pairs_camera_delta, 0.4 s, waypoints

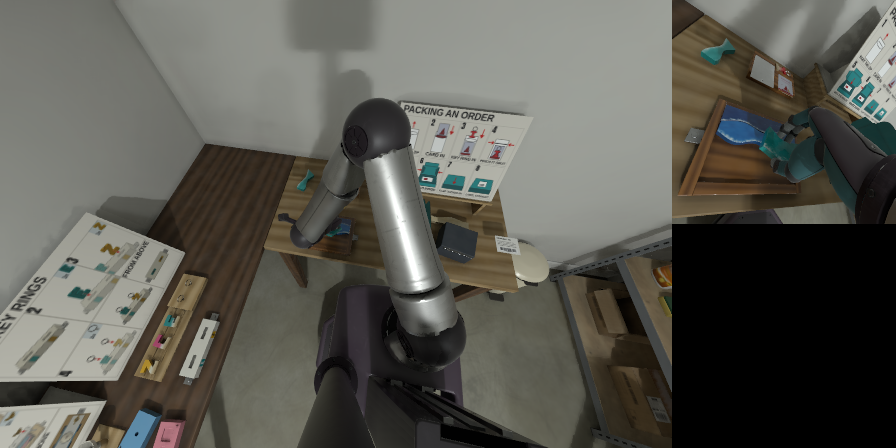R -34 16 838, 5 41 91, 48 -81 34, 29, tips 15 23 124, 24 67 126, 6 68 125, -10 41 57, -22 41 51. Base. Camera 1632, 0 -48 -88

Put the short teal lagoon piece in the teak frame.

position x=-63 y=+22 z=+19 rotation rx=-0.2 ry=-8.5 rz=-15.2 grip=-15 thumb thumb_x=+2 thumb_y=+18 thumb_z=-4 index index_x=-1 index_y=-9 index_z=-3 middle middle_x=+0 middle_y=-8 middle_z=-3 ring ring_x=+0 ring_y=+2 ring_z=-1 little little_x=+0 little_y=+0 little_z=+0
